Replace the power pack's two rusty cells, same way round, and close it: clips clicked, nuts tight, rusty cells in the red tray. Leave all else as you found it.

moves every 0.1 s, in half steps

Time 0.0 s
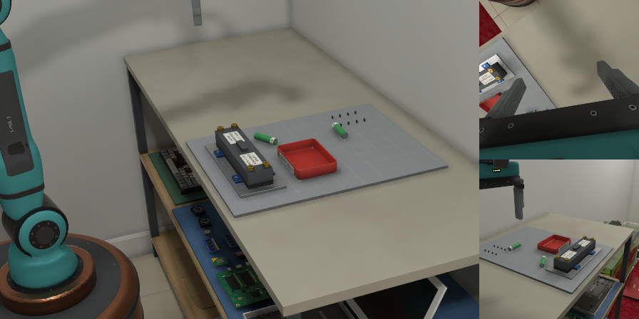C528 R461659759500600500493500600110

R499498498500500500460
R502502486500516500460
R508508467500540500460
R521526433500574500460
R535546397500608500463
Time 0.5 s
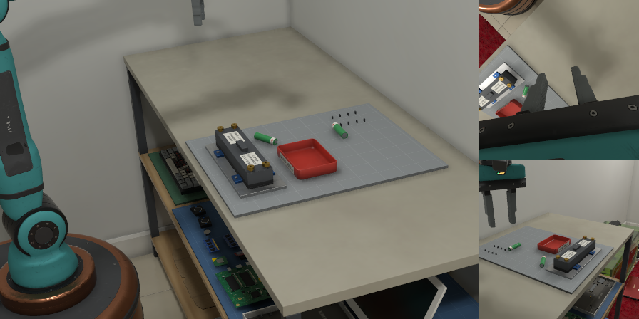C528 R462660755500600500510500599038

R545566370500632500500
R549576352500644500500
R550580346499648498500
R551582344499648498500
R554582344497650500500
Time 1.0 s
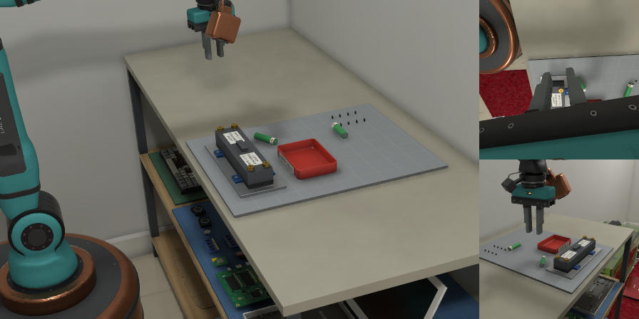C528 R472675727500600501588500548022

R554584344497650500500
R549584355498650501500
R542584372497650500500
R529582406497650500500
R518582443497648500500
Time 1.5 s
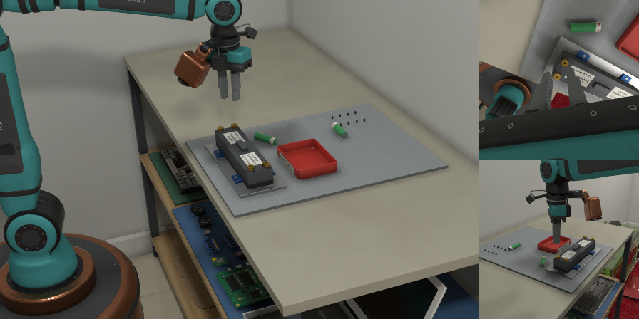C528 R481694698500600501580500440022

R509582471498634501500
R502580489500612500500
R499572496500578500500
R497556500
R498538501
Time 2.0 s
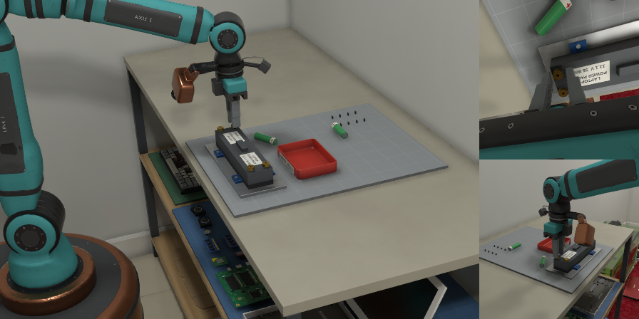C528 R482708696500600500530500405022

R498518501500504500500
hold
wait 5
R497496500
hold
hold
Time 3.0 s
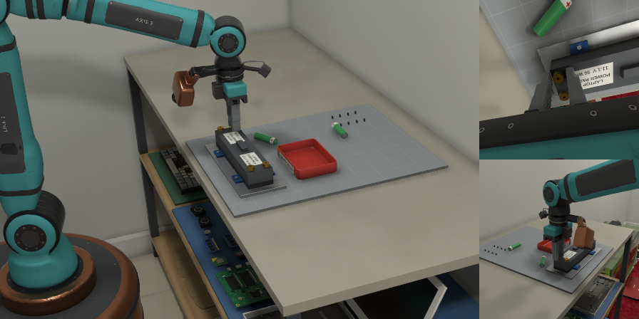C528 R482710696500600500528500404022

hold
hold
R497498502
R498498504500500500477
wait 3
R498498501500492500500
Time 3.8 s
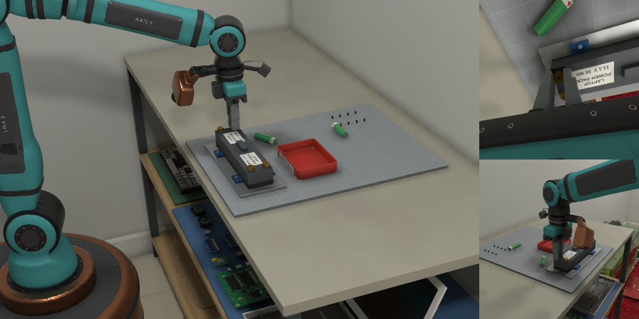C528 R482710696500600500528500404015

R498498501500454500500
R498498501500410500500
R498498501500376500500
R498498501500362500500
R498498501500356500500
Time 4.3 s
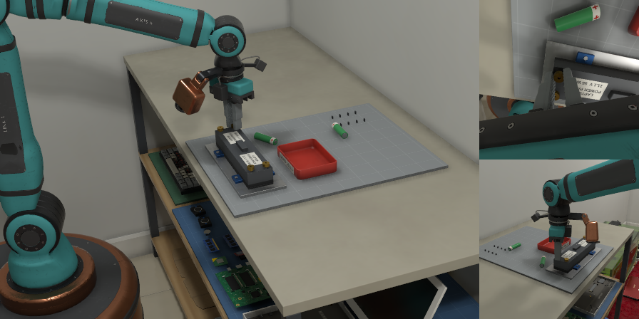C528 R482710696500600500575500434015

R498498501500354500500
R498498501500354500500
R498498501500354500500
R498498501500354500500
R498498501500354500500
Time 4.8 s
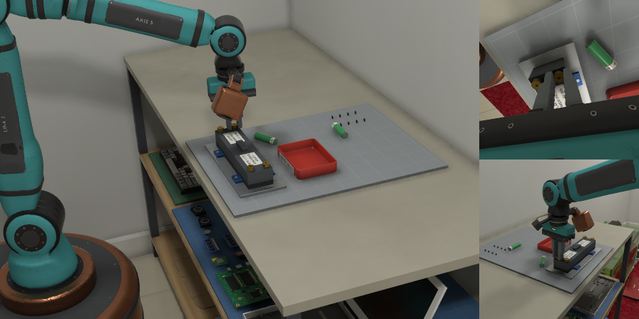C528 R482710696500600500596500529015

R498498501500354500500
R498498501500354500500
R497498502500354500500
R496498501500354500500
R496498501500356500500
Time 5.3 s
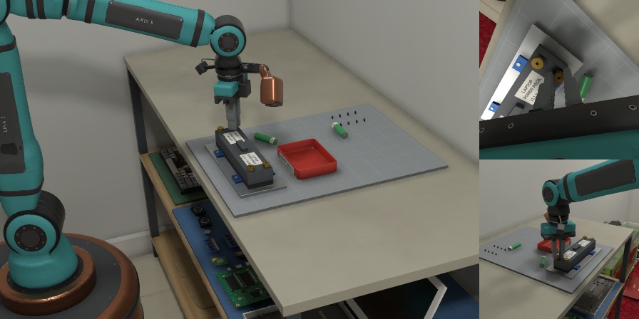C528 R482710696500600500525500597015

R497498500501356502500
R497498500501356502500
R497498500501354502500
R497498500502354499500
R497498500503354500500
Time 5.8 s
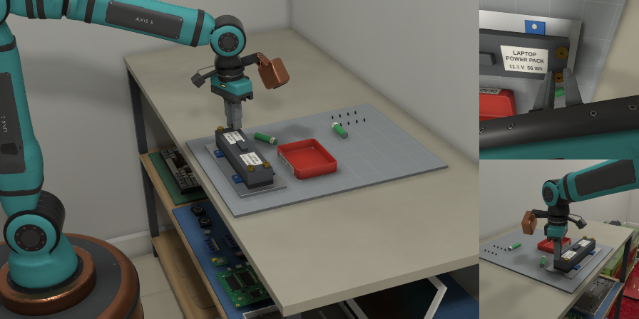C528 R482710696500600500431500573015

R497498500501354502500
R497498500500356500500
R497498500500356500500
R497498500500356500500
R497498500500354500500
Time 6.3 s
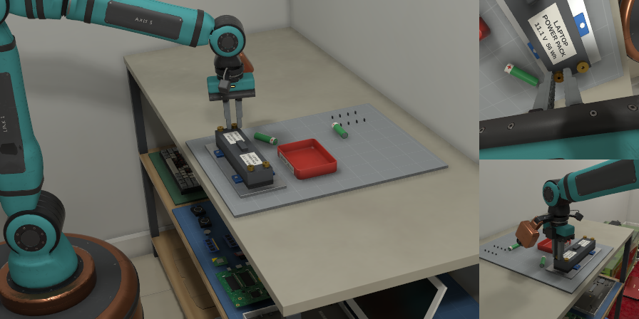C528 R482710696500600500400500491015

R497498500500354500500
R497498500500354500500
R497498500500354500500
R497498500500374500500
R497498500500418500500
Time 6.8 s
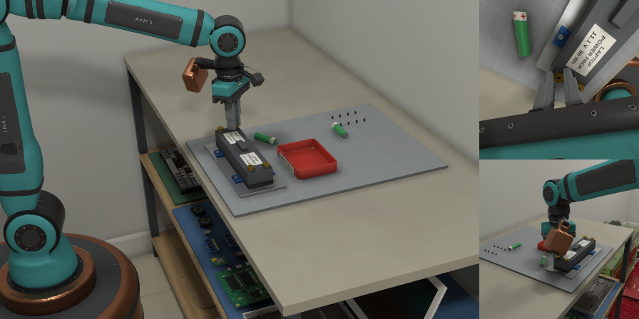C528 R482710696500600500455500410015

R498498501500460500500
hold
hold
hold
R498498501500544500510
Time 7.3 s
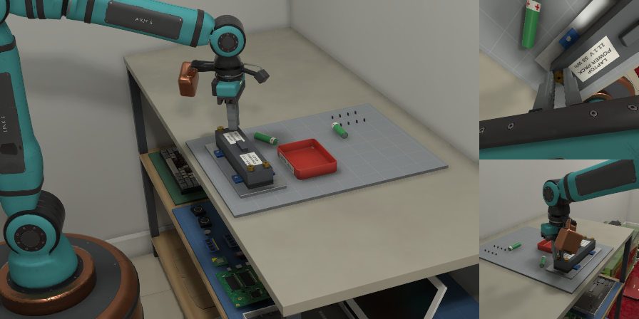C528 R482710696500600500480500402015

R498498501500590500507
R497498500500626500500
R499496498500640500500
R499496498500642500500
R499498498500644500500
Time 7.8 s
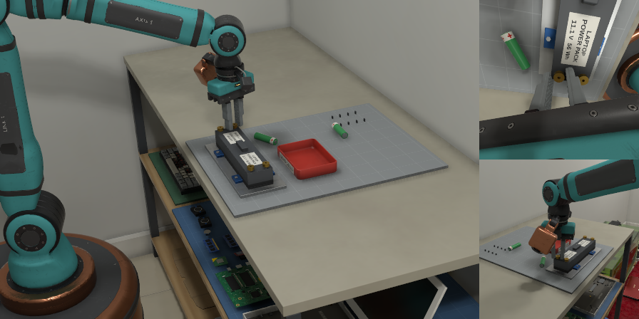C528 R482710696500600500418500443022

R497498500500644500500
R497498500500644500500
R498498501500644500500
R498498501500644500500
R498498501499644498500
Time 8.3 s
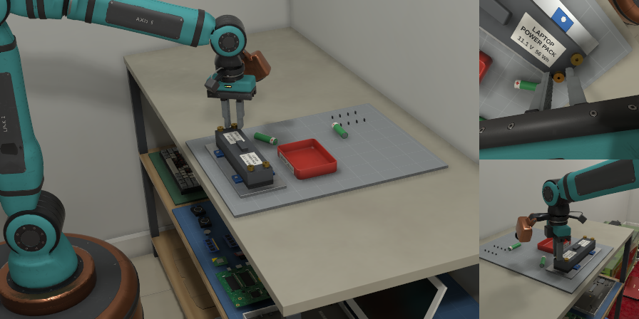C528 R482710697499600500408499539022

R497498500499644498500
R497498500499644498500
R497498500500644500500
R500498500500644500500
R500498500500644500500
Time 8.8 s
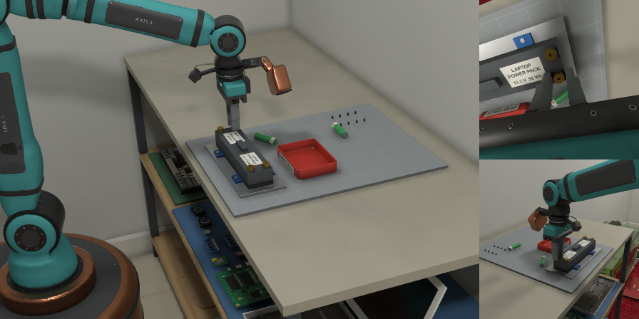C528 R482710696500600501473499596022

R500498500500644500500
R497498500498644501500
R497496500498644501500
R497496500498644501500
R498498501500644500500
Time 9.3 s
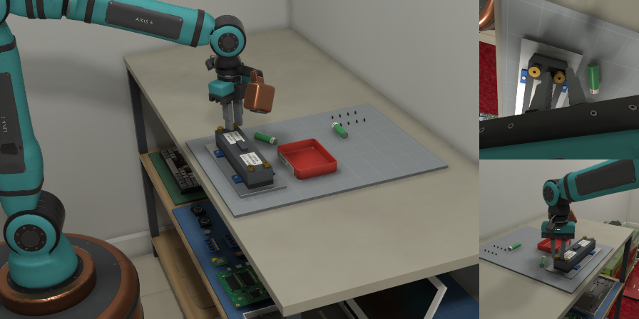C528 R482710696500600501574500567022

R498498501500642500500
R498498501498642501500
R499498498498644501500
R499498498498644501500
R499498498500644500500
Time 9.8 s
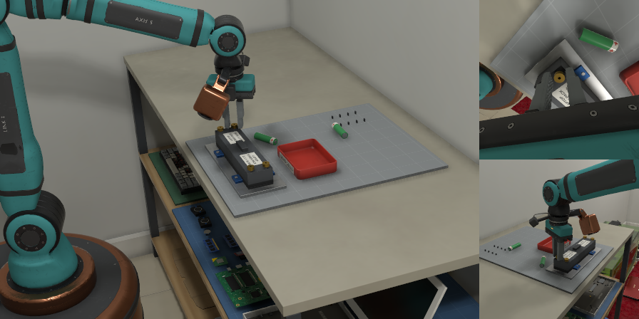C528 R482710696500600500596500474022

R498498501500644500500
R498498501500644500500
R498498501500604500478
R497498500501518502500
R497498500501436502500
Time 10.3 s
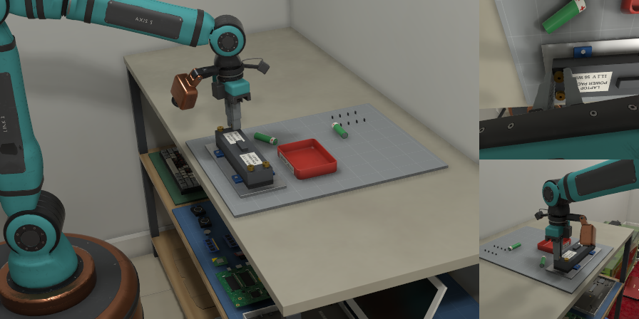C528 R482710696500600500548500412015

R497498500500380500500
R497498500500360500500
R497498500500354500500
R497498500500354500500
R497498500500354500500
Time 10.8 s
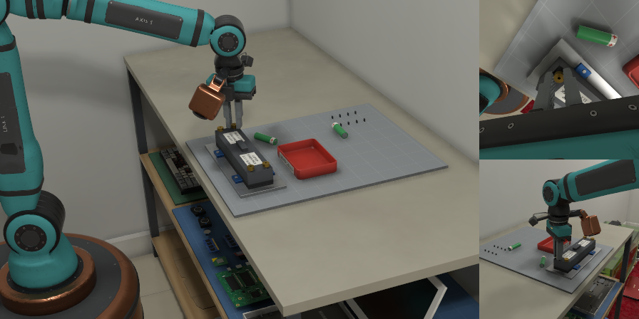C528 R482710696500600500598500483014

R498498501500354500500
R498498501500354500500
R498498501500354500500
R497498500500356500500
R497498500500356500500
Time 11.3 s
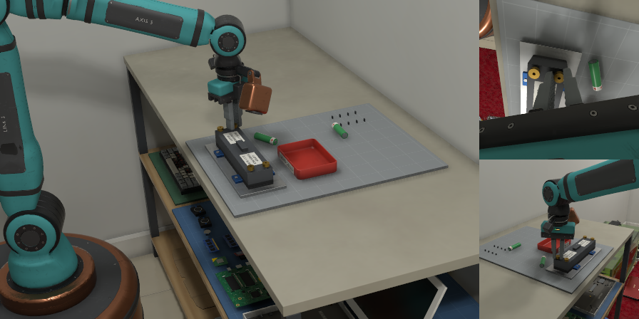C528 R482710696500600500567500575014

R497498500500356500500
R498498501500354500500
R498498501500354500500
R498498501500354500500
R498498501502354499500
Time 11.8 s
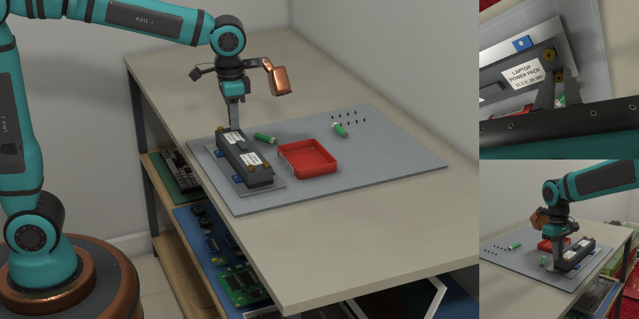C528 R482710696500600500472500596014

R498498501502354499500
R498498501503354500500
R498498501501356502500
R498498501501356502500
R498498501500356500500
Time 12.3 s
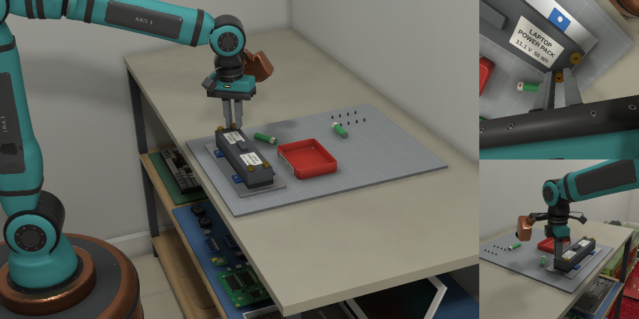C528 R482710696500600500404500527014

R498498501500354500500
R498498501500354500500
R498498501501354502500
R498498501501354502500
R498498501500354500500
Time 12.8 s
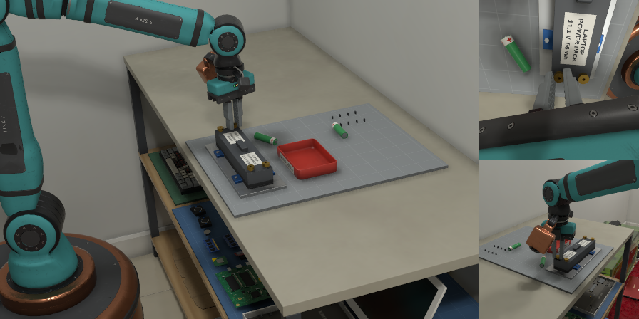C528 R482710696500600500420500440014

R498498501500358500500
R498498501500392500500
R497498500500436500500
hold
hold
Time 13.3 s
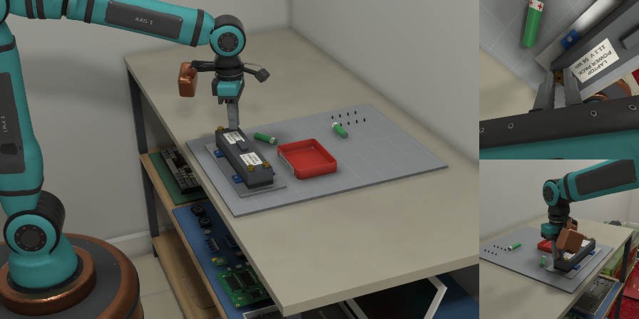C528 R482710696500600500484500401014

hold
hold
R498498501500544500510
R498498501500590500507
R498498501500628500500
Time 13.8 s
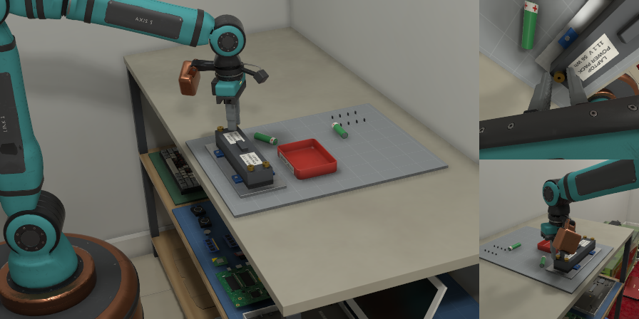C528 R482710696500600500476500403024

R497498500500642500500
R497498500500644500500
R497496500500646500500
R497496500500646500500
R500498500500646500500
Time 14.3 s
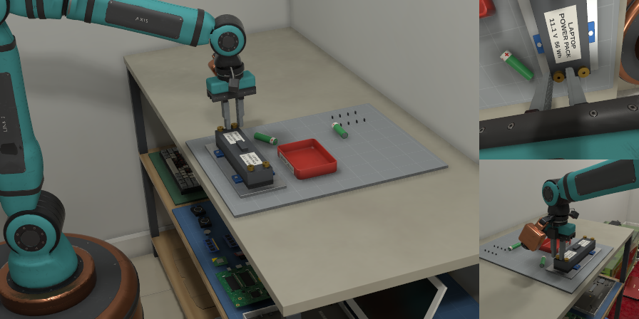C528 R482710697500600500403500475021

R499498498500644500500
R500498500500644500500
R497498500499644498500
R497498500499646498500
R497498500499646498500
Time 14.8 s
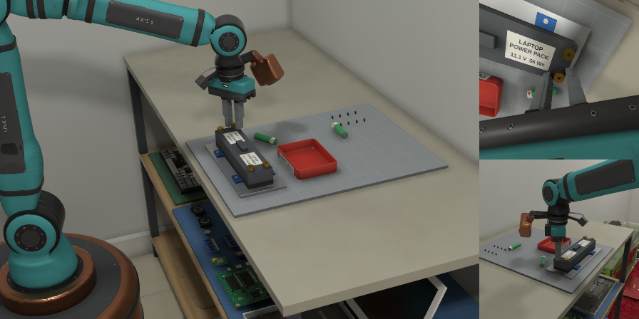C528 R482710696500600500428500569021

R498498501500646500500
R498498501500644500500
R498498501500644500500
R497498500499644498500
R497498500499646498500
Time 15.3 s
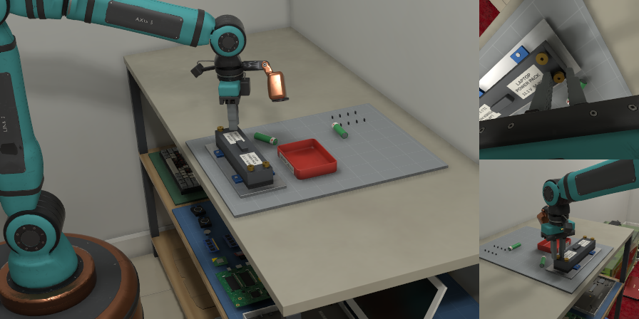C528 R482710696500600501520499598021

R497498500498646501500
R500498500498646501500
R500498500498646501500
R500498500500646500500
R498496501500644500500
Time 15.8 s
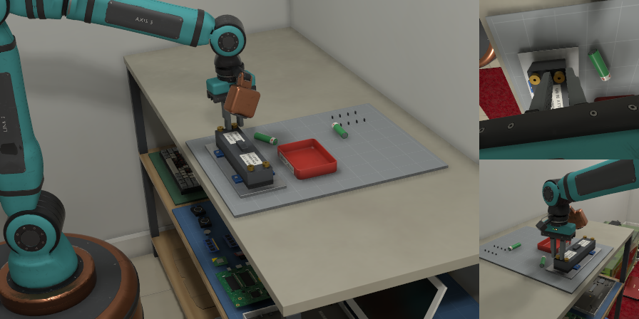C528 R482710696500600500594500534021

R497496500500644500500
R497498500500644500500
R497498500500646500500
R498498501500646500500
R498498501501646502500
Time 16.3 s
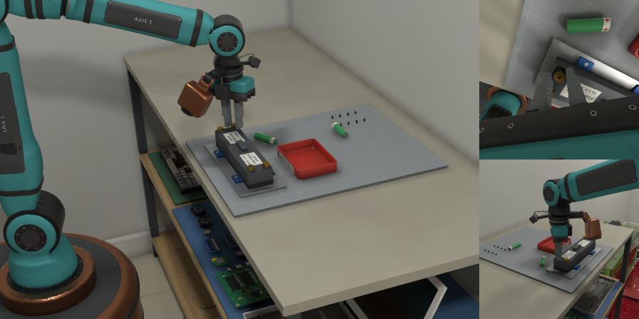C528 R482710696501600500579499438021

R500498500501604502478
R499498498501520502500
R499498498500436500500
R497498500500382500500
R497498500500360500500
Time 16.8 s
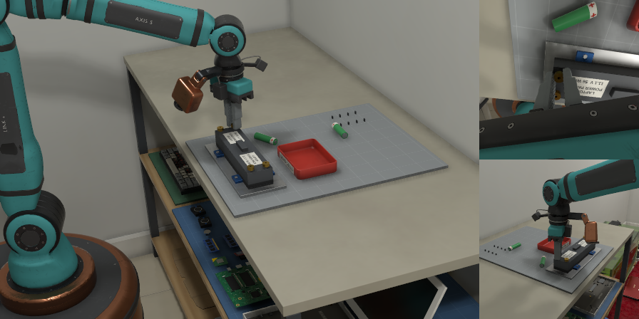C528 R482710696500600500571500430014

R497498500500356500500
R498498501500354500500
R498498501500354500500
R498498501500354500500
R497498500500354500500
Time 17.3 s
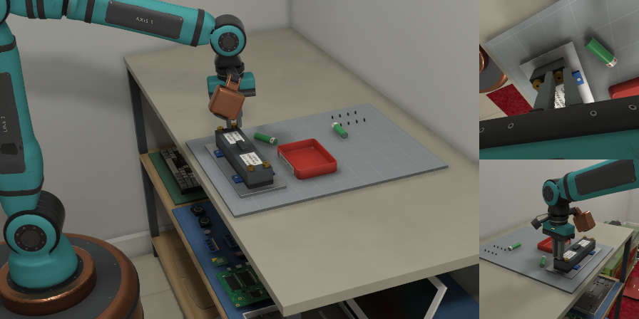C528 R482710696500600500597500523014

R497498500502354499500
R497498500502354499500
R497498500502356499500
R498498501502356499500
R498498501502356499500
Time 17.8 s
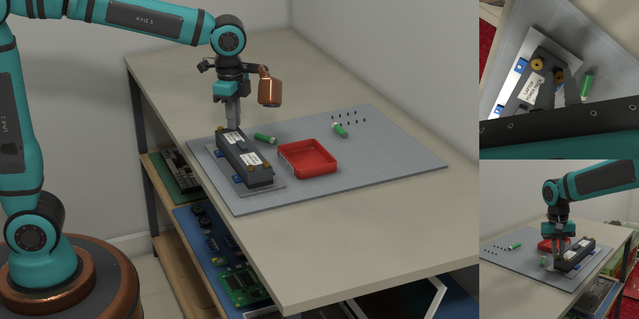C528 R482710696500600500532500595014

R498498501502354499500
R498498501502354499500
R497498500502354499500
R497498500502354499500
R497498500500356500500
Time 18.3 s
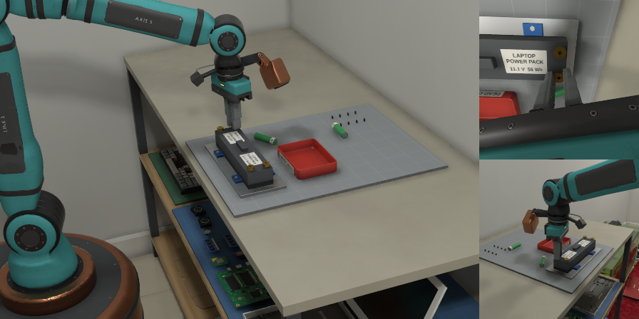C528 R482710696500600500436500577014

R497498500500356500500
R497498500500356500500
R498498501501354502500
R498498501501354502500
R498498501500354500500
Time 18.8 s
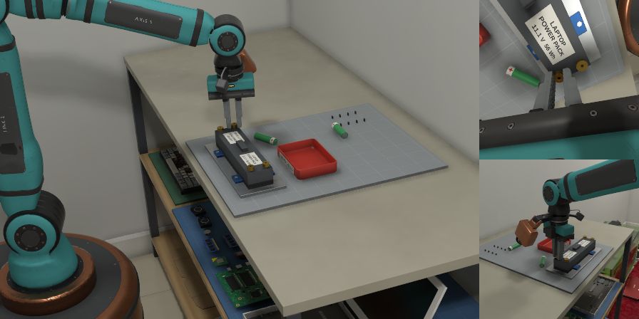C528 R482710696500600500401500487014

R497498500500354500500
R497498500500354500500
R497498500500354500500
R497498500500358500500
R497498500500392500500
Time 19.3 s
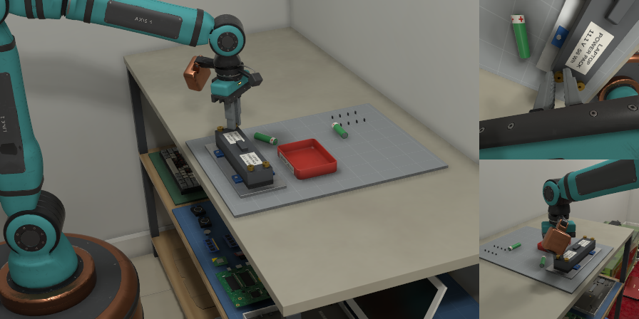C528 R482710696501600500459501409014

R498498501500436500500
hold
hold
hold
hold
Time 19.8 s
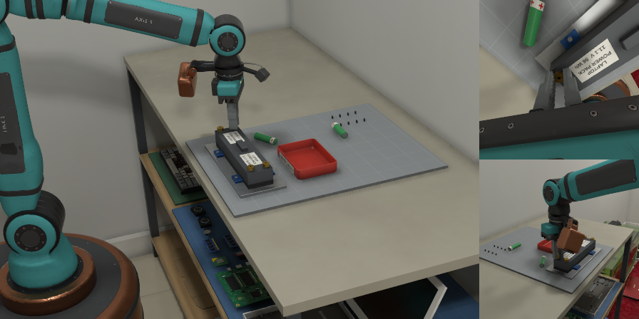C528 R482710696500600500486501401014

R497498500500544500510
R497498500500590500508
R497498500500628500500
R498498501500640500500
R498498501500644500500
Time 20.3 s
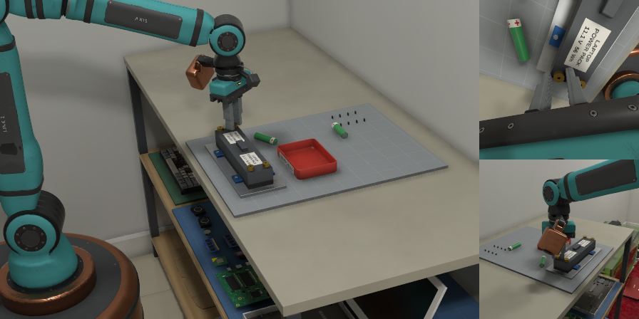C528 R482710696500600500442500418022

R498498501500644500500
R497498500500646500500
R497498500500646500500
R499498498500646500500
R499498498500646500500
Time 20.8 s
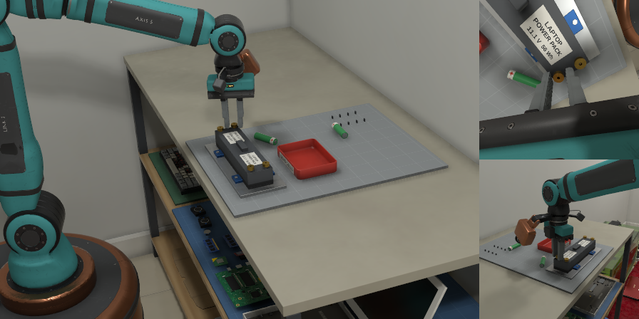C528 R482710697500600500401500515022

R499498498500644500500
R498498501499644498500
R498496501499644498500
R498496501499646498500
R497498500500646500500
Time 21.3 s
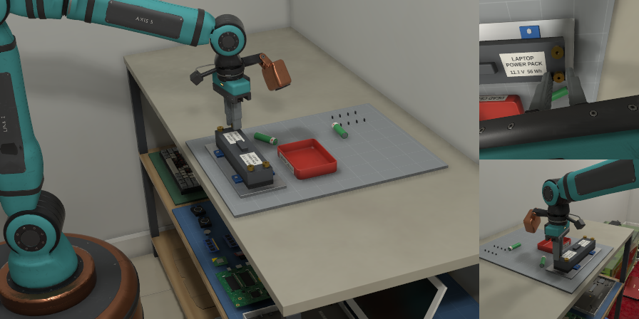C528 R482710697500600500461500592022

R497498500500646500500
R497498500500646500500
R498498501499644498500
R498498501500644500500
R498498501498644501500
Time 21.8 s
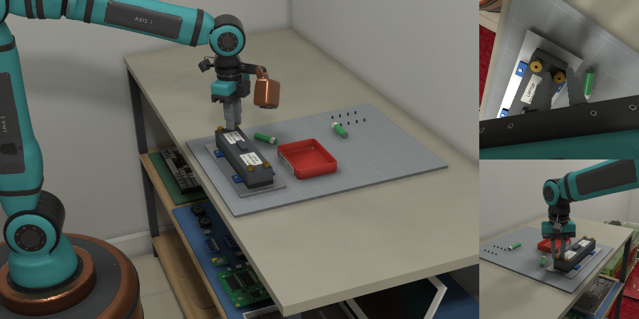C528 R482710697500600501557499582022

R499498498498646501500
R499498498498646501500
R499498498500646500500
R498498501500646500500
R498498501500644500500
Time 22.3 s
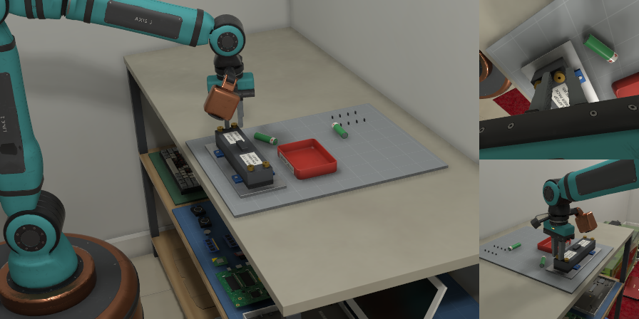C528 R482710696500600500600500505022

R498498501500644500500
R498498501500644500500
R497498500501646502500
R497498500501606502478
R499498498501520502500
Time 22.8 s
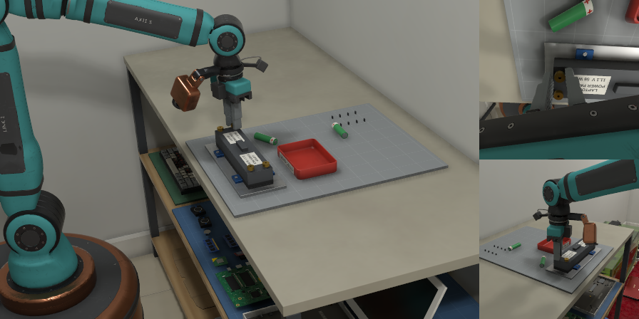C528 R482710697500600500557500418020

R498498501500436500500
R498498501500380500500
R498498501500360500500
R498498501500354500500
R498498501500354500500
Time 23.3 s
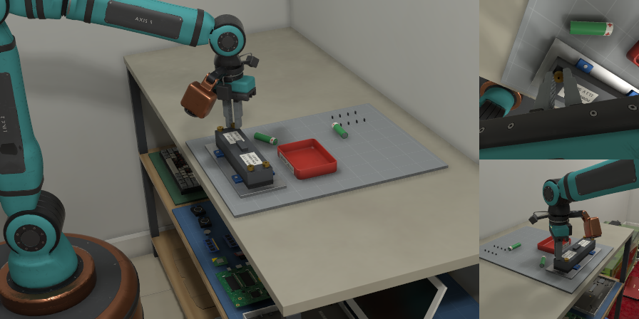C528 R482710696500600500593500464014

R498498501500356500500
R498498501500356500500
R498498501500354500500
R498498501500354500500
R498498501500354500500
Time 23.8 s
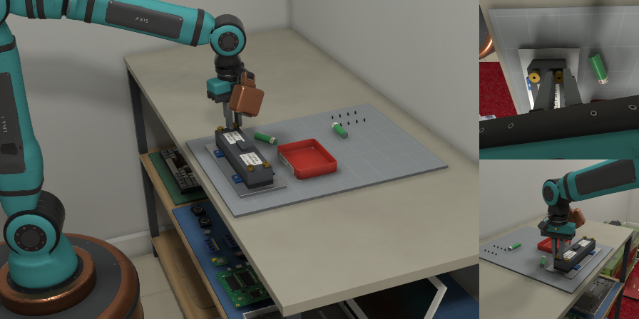C528 R482710696500600500580500560014

R498498501502354499500
R497498500502354499500
R497498500502356499500
R497498500502356499500
R497498500500356500500
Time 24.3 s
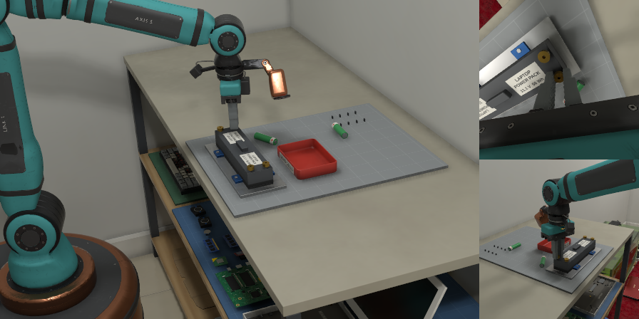C528 R482710696500600500492500600014

R497498500500354500500
R497498500500354500500
R497498500501354502500
R497498500501354502500
R497498500501354502500
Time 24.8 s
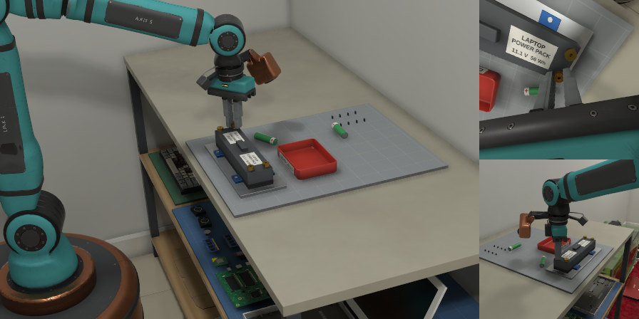C528 R482710697500600500411500545014

R497498500500356500500
R497498500500356500500
R497498500500356500500
R497498500500354500500
R497498500500354500500
